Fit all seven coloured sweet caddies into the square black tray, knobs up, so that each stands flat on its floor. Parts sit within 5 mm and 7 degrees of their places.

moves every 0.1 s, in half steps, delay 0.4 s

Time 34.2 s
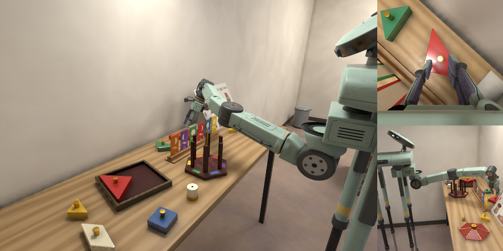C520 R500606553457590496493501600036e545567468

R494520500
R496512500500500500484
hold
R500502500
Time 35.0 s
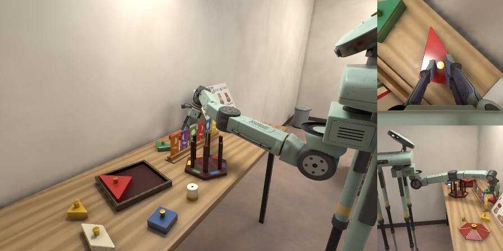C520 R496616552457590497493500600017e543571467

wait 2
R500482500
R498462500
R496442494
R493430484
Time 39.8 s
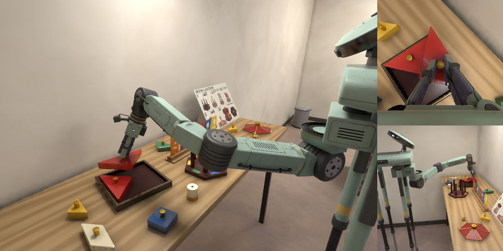C520 R435600445458591494488501599016e520567385

R500526500
R500518500
R500508500
hold
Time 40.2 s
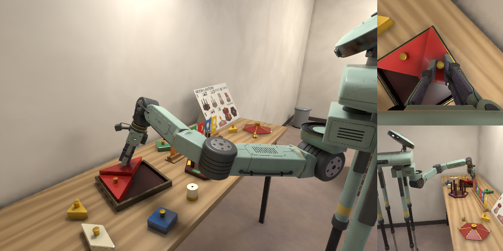C520 R435609444457590495488500599016e520572382

hold
R500500500500500500510
hold
hold
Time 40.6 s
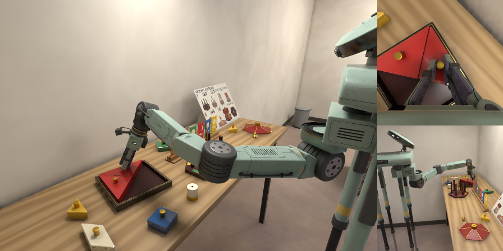C520 R435612445457590495488500599016e520574381

hold
R500498500
R500484500
R502468502498502500510
R507456511498510500500
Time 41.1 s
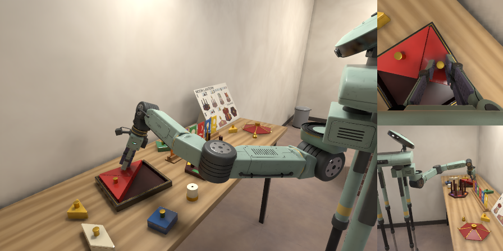C520 R435612445457590495488500599026e520574381

R512452525500522500500
R523464546500534502500
R534478566500544502500
R539492575502550502500
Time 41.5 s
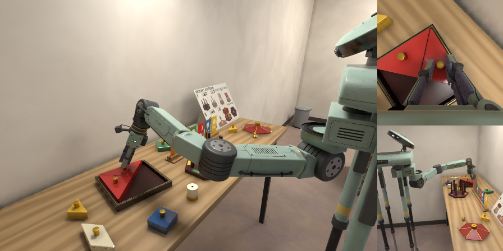C520 R435609445457590495489500599026e520572382

R539500577502554502500
R539504575502554502500
R539506577502554502500
R539504575502554500500
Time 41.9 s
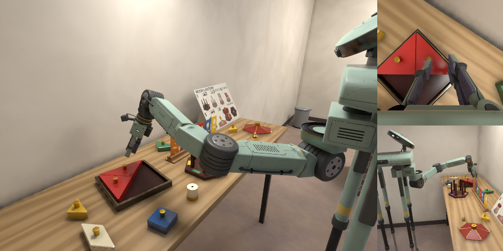C520 R440601454456590505513501599036e520569382

R539504577502554500500
R539504579504556502500
R539504577504556502500
R537506575504554500500e491526542
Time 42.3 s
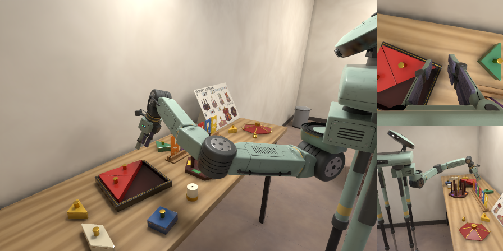C520 R449601471460589524552501585036e519572383

R537508577504554500500e491524551
R534512568502550500500e495520548
R526512554502542500500
R520512537502532500500
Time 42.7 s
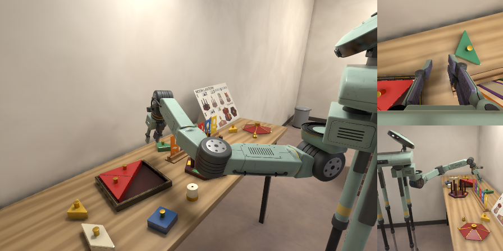C520 R458602488473588539583500556036e518576390

R512510525502522500500
R505506512502512500500
hold
hold
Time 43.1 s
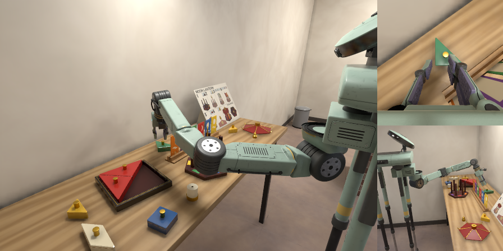C520 R465604503490587548598500522036e516580401

hold
hold
R498516506500500500492
R497532512
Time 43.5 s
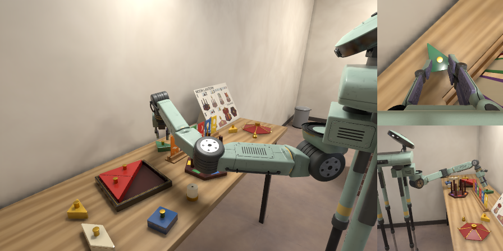C520 R467606507495587550599500511036e516581404

R497538516
R497534514500498502500
R499524510
R499516508500500500484
R500508504
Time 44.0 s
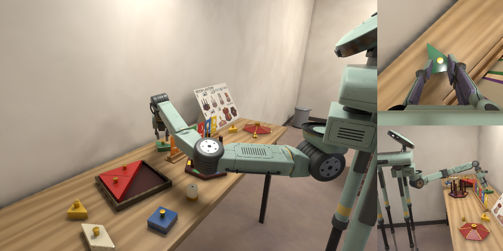C520 R467609508495587550599500511030e516583405

R500504502
hold
R500500500500500500493
hold
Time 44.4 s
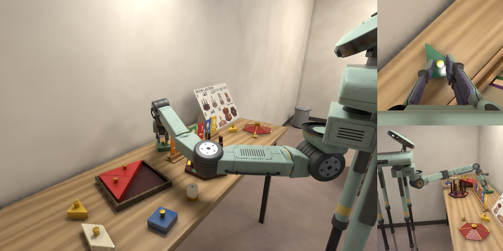C520 R466615510494587550599500511025e516585406

hold
R500486500500500500504
R500468500500498500500
R500448498500490502500
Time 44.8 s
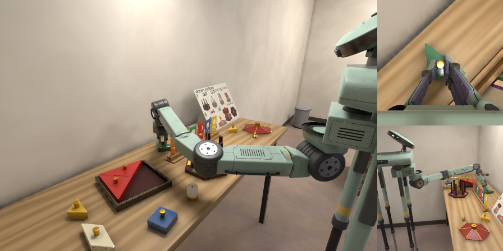C520 R466615511494587550599500511015e516586406

R499438490500478502500
R494438468500466500500
R485446447500456500500
R481462431500450500500
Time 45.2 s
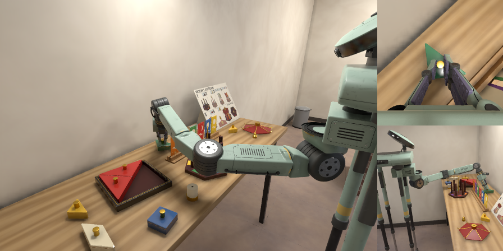C520 R466612511494587550599500512015e516584407

R479480422500448500500
R479490416500444500500
R481496419500446498500e509490451
R485498417500446500500
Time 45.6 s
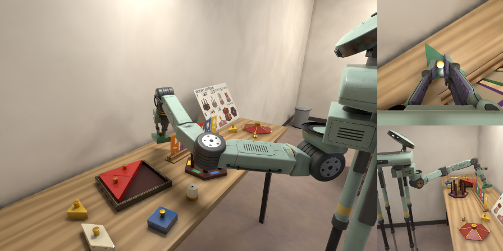C520 R464599504481587546593501536015e517576400

R492498415500446500500
R498498414500446500500
R506498416498444498500
R512498417498444498500
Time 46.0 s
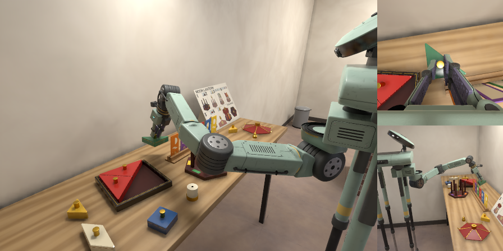C520 R460596486464586535571500571015e519572387

R518498417500444500500
R524498417500446500500
R527500420498446498500
R527502420498444498500
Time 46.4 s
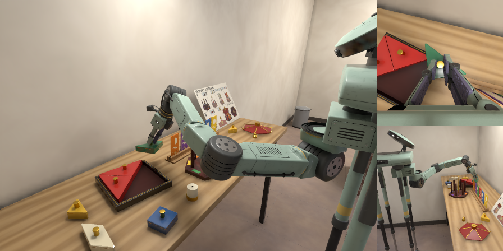C520 R459596467453586518536500593015e522568376

R527502424498446500500e517474479
R523506429500450500500e521462481
R516508441500456498500
R509510458500466498500
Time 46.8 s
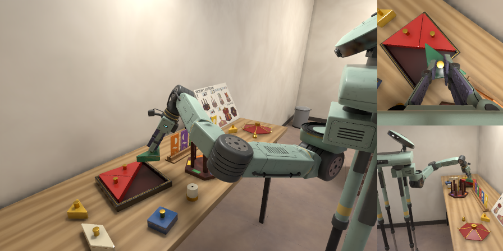C520 R464596449449586498495500600015e526564368

R504510474498478500500
R503506488498488500500
hold
hold
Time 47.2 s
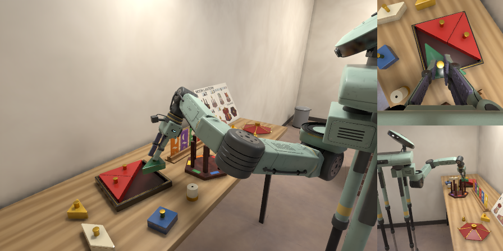C520 R469597434454586479458500591015e530558364

hold
R500516500
R500534500502500498500
R500542500
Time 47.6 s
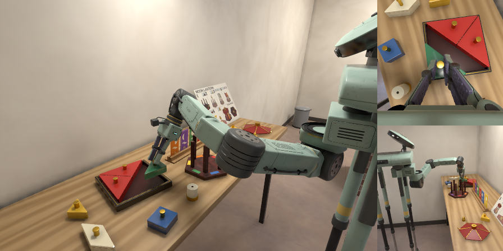C520 R469598430457586473448501586015e530558364

R500540500
R500536502
R500532500
R500522500
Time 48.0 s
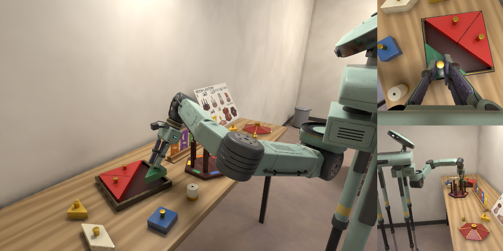C520 R469603430457587474448500586015e530560363

R500514500
hold
hold
hold
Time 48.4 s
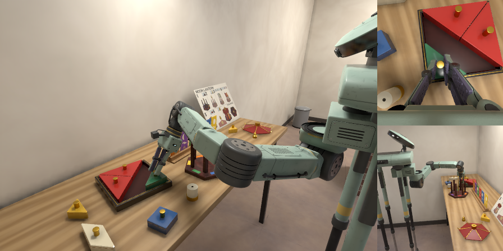C520 R469611430457587474448500586015e529564362

R502500500500500500510
hold
R500500500
hold
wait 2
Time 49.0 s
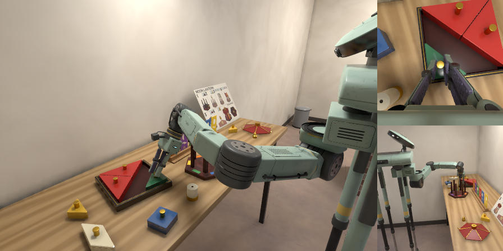C520 R470612430457587474448500586015e529565362

hold
hold
R500490500
R500474500
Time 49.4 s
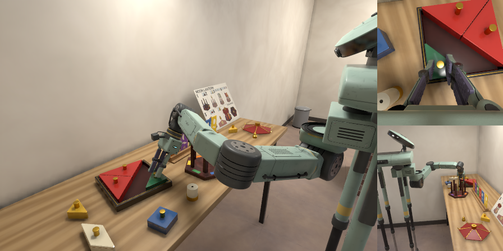C520 R469612430457587474448500586025e529565362

R497458492500498500510
R489450477500496500500
R479458455500492500500
R468474432500490500500
R460488415500490500500
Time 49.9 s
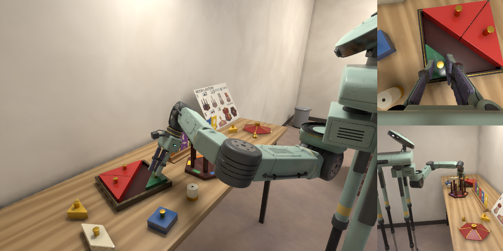C520 R469610430457587474448500586025e529564362

R458498411500490502500
R460504413498490502500
R460506413498490500500
R460504411500490500500
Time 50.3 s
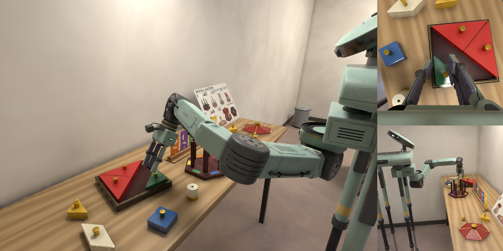C520 R465601421459587472444500583035e532560359

R460504413500490502500
R460506415500490502500
R460508413500490500500
R463510419498490500500
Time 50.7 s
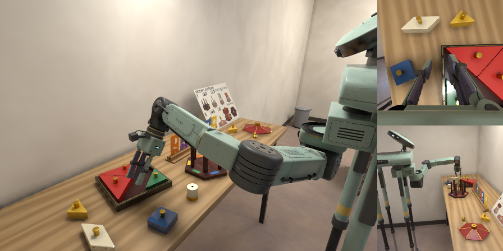C520 R456601401461587469438501578035e537561352

R469512430498490502500
R475512448500492502500
R482512465500494502500
R489508479498496502500
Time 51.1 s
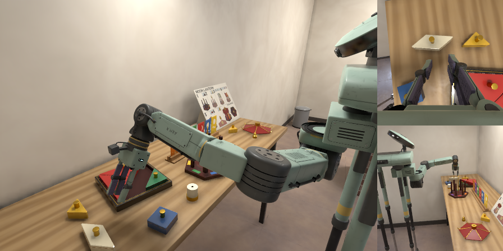C520 R446603382464587466432500573035e539563348

hold
hold
R500500502500500500500
hold
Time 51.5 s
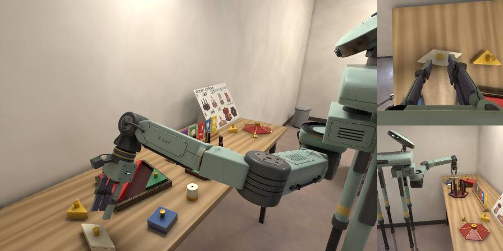C520 R440606369466586463427500568035e539565347

hold
hold
R494518494500500500492
R491534487
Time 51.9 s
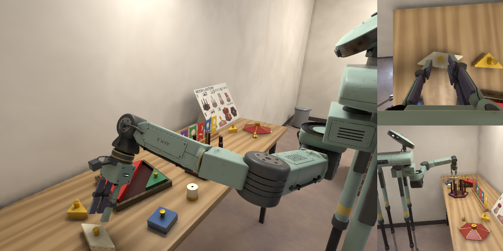C520 R440606369466586463427500568035e539565347

R489538487
R489532489
R493524491
R496516494500500500484
R498508498
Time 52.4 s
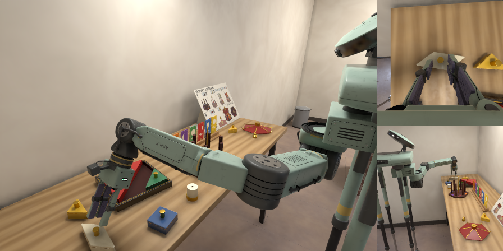C520 R439610367466586463427500568031e539567347

R498504500
hold
hold
R500488500500500500494
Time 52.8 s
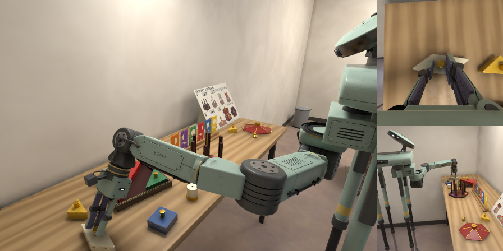C520 R437615365466586462427501568024e538570347

R500472500502502500494
R500456500502510500500
R502448502500520500500
R507446514500534500500
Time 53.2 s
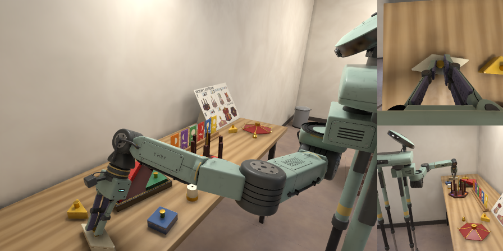C520 R437615365466586462427501568016e538570347

R512444531500546500500
R517456545500550500500e526496476
R518470557500552500500
R520484561500552500500
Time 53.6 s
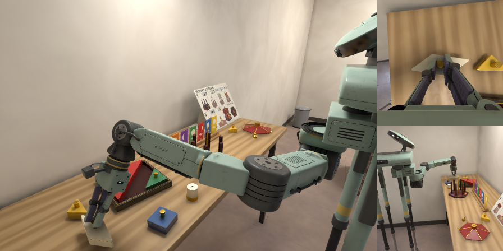C520 R437607365463587466432500573015e540566346

R522490564502552500500
R522494564502554500500
R520498565500554500500
R522500566500554498500
